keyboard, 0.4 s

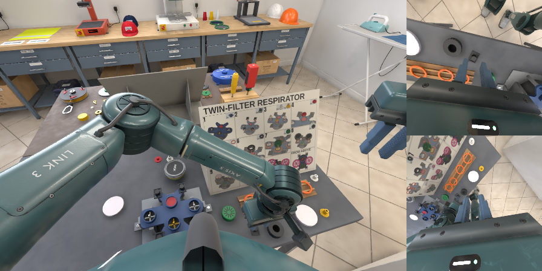R 330 254 221, 0 100 0, 92 0 -38, 21. L 153 513 174, 0 100 1, -97 0 -23, 28. Base. Head 0 45. Camera 572, 0 70 71, 100 0 0

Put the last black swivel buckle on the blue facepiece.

L> f28 w4 x8
